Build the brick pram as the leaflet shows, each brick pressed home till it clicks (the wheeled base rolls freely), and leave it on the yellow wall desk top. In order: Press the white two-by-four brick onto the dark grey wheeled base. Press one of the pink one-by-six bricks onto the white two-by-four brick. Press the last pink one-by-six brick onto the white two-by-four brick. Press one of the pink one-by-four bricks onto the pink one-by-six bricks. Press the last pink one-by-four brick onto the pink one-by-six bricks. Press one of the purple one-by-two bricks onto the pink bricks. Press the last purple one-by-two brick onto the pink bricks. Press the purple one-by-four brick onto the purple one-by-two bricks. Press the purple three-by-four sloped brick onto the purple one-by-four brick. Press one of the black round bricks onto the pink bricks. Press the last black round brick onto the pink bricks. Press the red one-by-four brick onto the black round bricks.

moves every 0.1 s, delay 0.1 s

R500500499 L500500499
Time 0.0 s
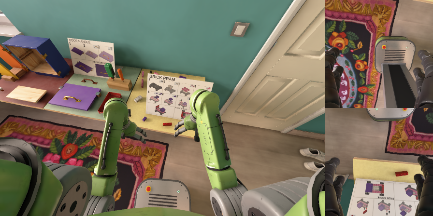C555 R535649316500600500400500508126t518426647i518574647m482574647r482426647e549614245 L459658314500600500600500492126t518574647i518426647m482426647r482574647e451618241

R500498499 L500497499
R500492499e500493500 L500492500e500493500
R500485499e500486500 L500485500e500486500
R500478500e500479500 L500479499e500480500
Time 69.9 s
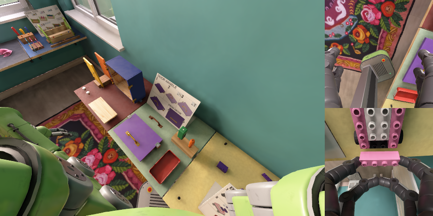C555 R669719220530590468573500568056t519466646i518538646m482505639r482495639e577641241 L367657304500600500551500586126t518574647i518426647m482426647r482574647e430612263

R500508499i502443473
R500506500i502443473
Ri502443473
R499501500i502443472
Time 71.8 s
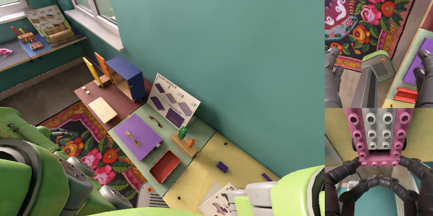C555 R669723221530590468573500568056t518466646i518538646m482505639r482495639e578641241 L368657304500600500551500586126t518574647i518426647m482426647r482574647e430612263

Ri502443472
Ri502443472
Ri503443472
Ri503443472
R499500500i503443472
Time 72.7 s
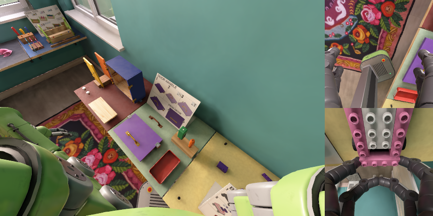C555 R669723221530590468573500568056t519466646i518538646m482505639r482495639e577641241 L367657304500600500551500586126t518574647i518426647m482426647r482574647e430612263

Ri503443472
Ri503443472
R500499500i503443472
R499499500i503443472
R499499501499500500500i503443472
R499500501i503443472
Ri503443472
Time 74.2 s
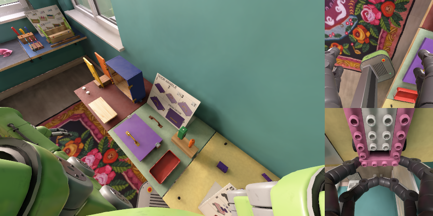C555 R669723221530589467573500568056t519466646i518538646m482505639r482495639e577641241 L368657304500600500551500586126t518574647i518426647m482426647r482574647e430612263

Ri503443472
Ri503443472
Rt500531490i503454483m500481489r500519489
Rt500511498i501483497m500493497r500507497
R499500500t500499500i500500501m500500501r500500501
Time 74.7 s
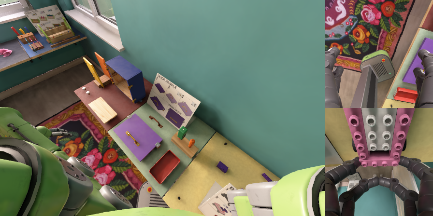C555 R669723221530589467573500568056t519466646i518538646m482505639r482495639e577641241 L368657304500600500551500586126t518574647i518426647m482426647r482574647e430612263

Rt500499500i500501500m500501500r500499500
R500500500t500499500i500501500m500501499r500499499
Rt500498500i500501500m500501499r500499499
R500499499t500495500i500504500m500508502r500492502
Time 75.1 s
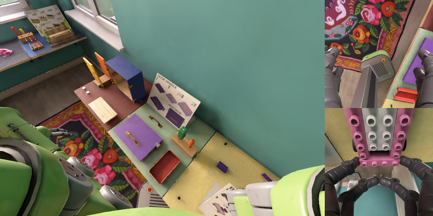C555 R668723221530589467573500568062t519463646i518541647m482507640r482492640e577642242 L368657304500600500551500586126t518574647i518426647m482426647r482574647e430612263

R500496499t500488500i500511500m500524505r500476505
R500492499t500503500i500497500m500515506r500485506
R500485500t500512500i500488500
R500481500501500500500t500512500i500488500
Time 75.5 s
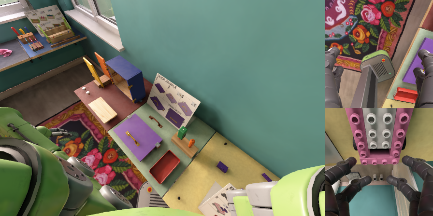C555 R668722221530589467573500568074t519456646i518547647m482524645r482476645e576642242 L367657304500600500551500586126t518574647i518426647m482426647r482574647e430612263

R499487501506500505500t500511500i500489500
R498497501512500511500t500505500i500488500
R499502502516501515500t500505500r500501500
R498504503517501517500t500504500
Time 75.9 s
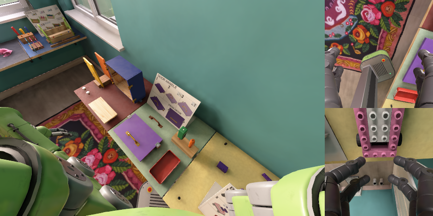C555 R668717222524594474573500568043t519472646i518531647m482524646r482475646e579640240 L368657304500600500551500586126t518574647i518426647m482426647r482574647e431612263

R499503503516501515500t500503499i500496499m500495499r500505499
R499502502514500512500t500510497i500486496m500485496r500515496
R498501501510500509500t500502500i500496499m500498500r500502500
R498499501506500506500t500499501i500503501m500506501r500495501
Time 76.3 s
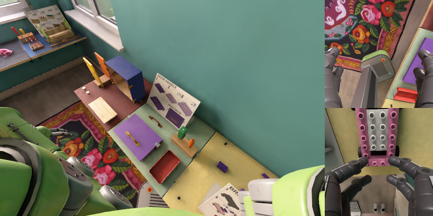C555 R666719224504600496574500567027t519477645i518521646m482518645r482481645e591635236 L367657304500600500551500586126t518574647i518426647m482426647r482574647e430612264

R498499501503500503500t500496502m500509502r500491502
Rr500495501
Rm500502501
hold
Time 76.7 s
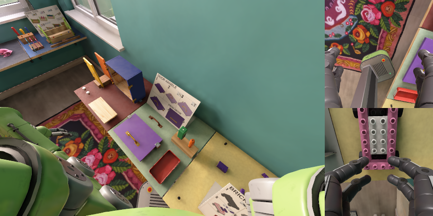C555 R666719224498600502574500567031t519476647i518523646m482523646r482477646e595632234 L367657304500600500551500586126t518574647i518426647m482426647r482574647e430612264

R499500500
R495502505
R491504510
R492504509
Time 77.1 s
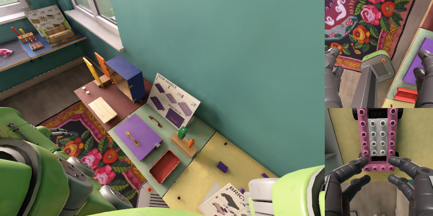C555 R665720226498600502574500567031t519476647i518524646m482524647r482476646e594633235 L367657304500600500551500586126t518574647i518426647m482426647r482574647e430612264

R496503503
R498503500
R498504499
R498505500
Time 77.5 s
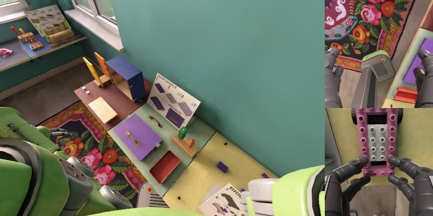C555 R664720227499600501574500567031t519476647i518524646m482524647r482476646e592634236 L368657304500600500551500586126t518574647i518426647m482426647r482574647e430612263

R497507500
R496508500r500499501
R496508500
hold
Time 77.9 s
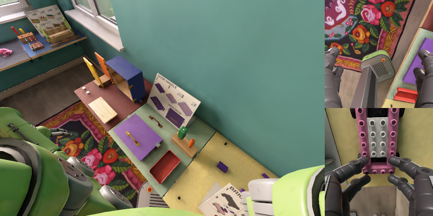C555 R664721227499600501574500568031t519476647i518524646m482524646r482477646e592634236 L368657304500600500551500586126t518574647i518426647m482426647r482574647e431612263

hold
hold
R497508500r500498501
R497509500501501502500
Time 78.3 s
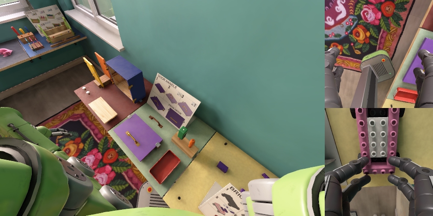C555 R664721227499600501574500567031t519476647i518524646m482524646r482477646e593634236 L368657304500600500551500586126t518574647i518426647m482426647r482574647e431612263

R496509500
Ri500501501
hold
Rt499499500r500497502
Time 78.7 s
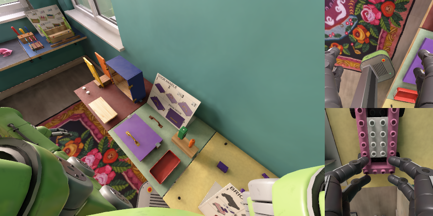C555 R664721227498600502574500567031t519476646i518524646m482524646r482477646e594634236 L368657304500600500551500586126t518574647i518426647m482426647r482574647e431612263

hold
R498506500500500500500m500501501
R499501499
R500497499r500496501
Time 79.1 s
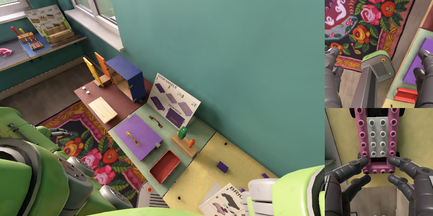C555 R664721227499600502574500567032t518476646i518524646m482524647r482477647e593634236 L368657304500600500551500586126t518574647i518426647m482426647r482574647e431612263

R501493499t501500500
R501492500m500499500r500501499
hold
hold
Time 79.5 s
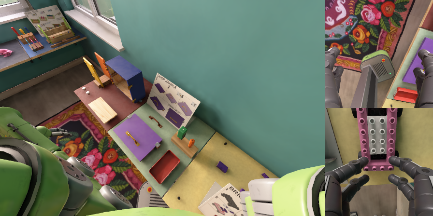C555 R663719227498600502574500567033t519476646i518525647m482524647r482474647e591634236 L367656304500600500551500586126t518574647i518426647m482426647r482574647e430612263

Ri500499499
Rt500499500i500501499m500501499r500500499
R501499498t500494501i500506500m500507500r500494500 L500500500
R502499497t500488500i500512500m500513500r500488500
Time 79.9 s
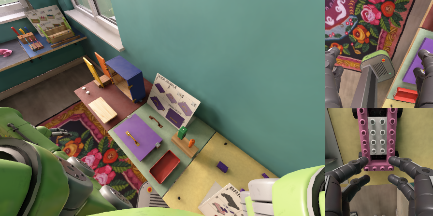C555 R663719227498600502574500567034t519475646i518525646m482524647r482475646e592634236 L367657304500600500551500586126t518574647i518426647m482426647r482574647e430612263

R503499495t500488500i500512500m500512500r500488500
R504499494
R505500493r500496500
R506502493
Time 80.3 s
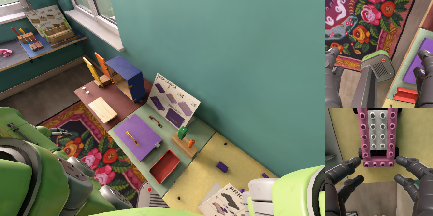C555 R665719225498600502574500567058t519462647i518537646m482537647r482463646e593633235 L367657304500600500551500586126t518574647i518426647m482426647r482574647e430612264

R505502493501500500500m500501500
R504502494t500499500i500501500m500501500r500499500
R502502497t500494500i500507500m500507500r500493500
Rt500492500i500508500m500508500r500492500
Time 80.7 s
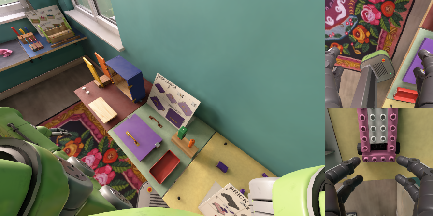C555 R667720223498600503574499567061t519461647i518538646m482538647r482462647e597631233 L367657304500600500551500586126t518574647i518426647m482426647r482574647e430612264

Ri500507500
hold
hold
Rm500501500r500499500
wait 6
R499504500499500500500
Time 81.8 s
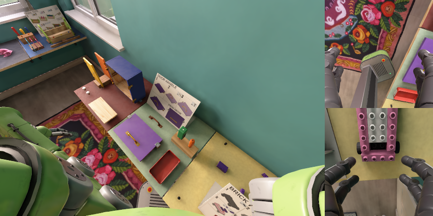C555 R667720223498600503574499567076t519454647i518546646m482546647r482454647e597631233 L367657304500600500551500586126t518574647i518426647m482426647r482574647e430612264

R499509500
R499511500
R500509499
R499508500
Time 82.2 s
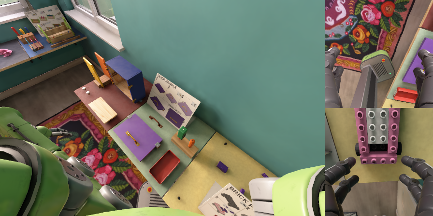C555 R667724223498600502574500567076t519454647i518546646m482546647r482454647e599630233 L367657304500600500551500586126t518574647i518426647m482426647r482574647e430612264

R500505499
hold
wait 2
Rt500506500i500494500m500495500r500506500
Rt500511500i500489500m500489500r500511500
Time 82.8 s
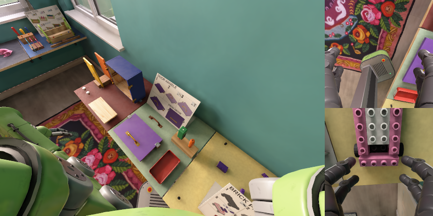C555 R667726223498600502574500567076t519454647i518546646m482546647r482454647e600630233 L367657304500600500551500586126t518574647i518426647m482426647r482574647e430612264

R500500500t500512500i500488500m500488500r500512500
Rt500512500i500488500m500488500r500512500
Rt500499500i500501500m500488500r500512500
Rm500488500r500512500
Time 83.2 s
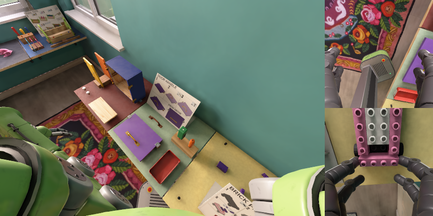C555 R667726223498600502574500567059t519463647i518538647m482534647r482467647e600629233 L367657304500600500551500586126t518574647i518426647m482426647r482574647e430612264

Rt500508498i500489498m500492498r500508498
Rt500524494i500467491m500475490r500524490
Rt500537487i500451480m500462478r500538478
Rt500540484i500447475m500464477r500536477
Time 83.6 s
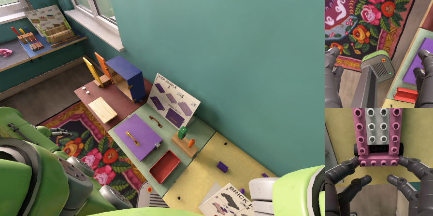C555 R667726223498600502574500567058t519463646i518537646m482518644r482482644e600629233 L367657304500600500551500586126t518574647i518426647m482426647r482574647e430612264

Rt500542483i500444473m500476485r500524486
Rm500477487
hold
Rm500476485
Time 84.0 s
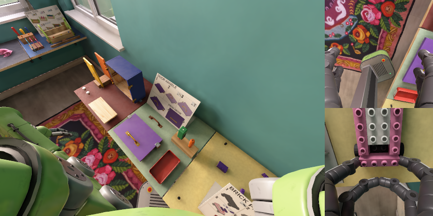C555 R667726223498600502574500567056t519465646i518537646m482505639r482495639e600629233 L367657304500600500551500586126t518574647i518426647m482426647r482574647e430612264

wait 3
R499499500
R499499500498501499500
R499499501496501497500
R497498502494500494500
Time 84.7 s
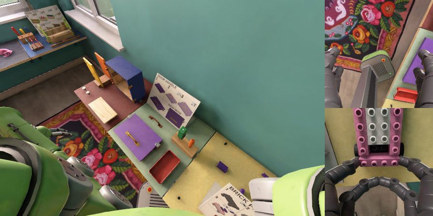C555 R667726223499600501574500567056t519465646i518537646m482505639r482495639e599630233 L367657304500600500551500586126t518574647i518426647m482426647r482574647e430612264

R496497503492500493500
R496497502491500492500
R498497502492500492500
R497498502493500493500
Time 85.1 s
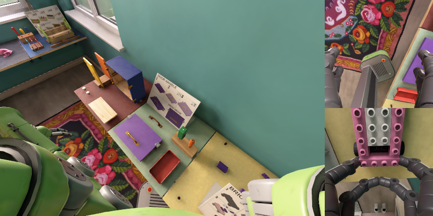C555 R667725223508599491575500567056t519465646i518537646m482505639r482495639e590636237 L367657304500600500551500586126t518574647i518426647m482426647r482574647e430612263

R498498501494500494500
R499499501496500496500
hold
hold
